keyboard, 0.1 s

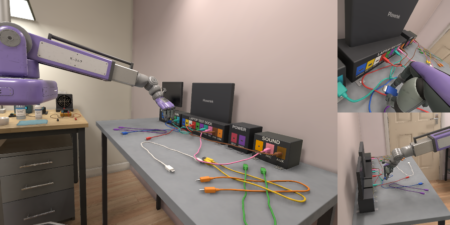R 16 182 969, 14 98 15, 71 1 -70, 0, tips 15 36 121, 16 64 122, 7 33 70, -8 28 65, -17 31 56. Base. Camera 248, 1 14 99, 100 -5 0

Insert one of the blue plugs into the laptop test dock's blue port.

> d3 w3 e4
